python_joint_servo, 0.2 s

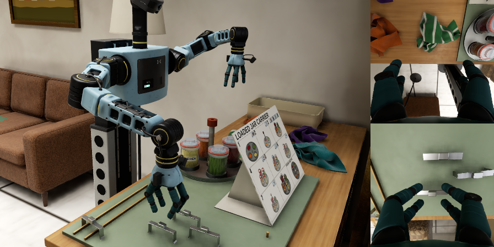R joints 88 64 -101 69 94 -77 6, 516 -475 96, 0 0 -100, 100 -2 0, 34, tips 19 -25 131, 19 25 131, -19 26 131, -19 -26 131. L joints 165 75 -144 121 113 -99 130, 363 324 310, 0 0 -100, 0 -100 0, 112, tips 19 66 131, 19 -66 131, -19 -66 131, -19 66 131. Torso joints 706. Base. Camera 973 -1160 611, -48 82 -31, 86 52 3
right.servo_j([1.532, 1.116, -1.769, 1.202, 1.637, -1.342, 0.098])
right.gripper.move(0.034)
right.move_thumb(0.019, -0.025, 0.131)
right.move_index(0.019, 0.025, 0.131)
right.move_middle(-0.019, 0.026, 0.131)
right.move_ring(-0.019, -0.026, 0.131)
left.servo_j([2.879, 1.304, -2.517, 2.120, 1.979, -1.724, 2.268])
left.gripper.move(0.112)
left.move_thumb(0.019, 0.066, 0.131)
left.move_index(0.019, -0.066, 0.131)
left.move_middle(-0.019, -0.066, 0.131)
left.move_ring(-0.019, 0.066, 0.131)
torso.move(0.706)
base.move(0.000, 0.000, 0.000)

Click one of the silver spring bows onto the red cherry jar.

right.servo_j([1.484, 1.097, -1.772, 1.176, 1.641, -1.290, 0.090])
right.move_middle(-0.019, 0.026, 0.132)
right.move_ring(-0.019, -0.026, 0.132)
